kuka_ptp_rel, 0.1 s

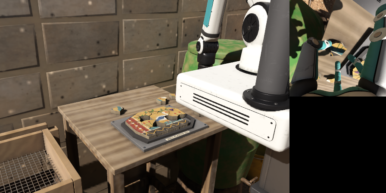R joints 25 36 129 0 15 -88, 406 -164 50, 0 0 -100, 46 89 0, 63, tips 0 -40 147, 113 -37 129, 23 32 147, -23 32 147, -109 -35 133. Torso joints 790. Base. Camera -282 618 488, 76 -53 -37, -57 -82 1

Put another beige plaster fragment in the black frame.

PTP_REL {A1 -0.01, A2 0.01, A3 -0.01, A4 -0.05, A5 0.01, A6 0.06}
GRIP(63.5)
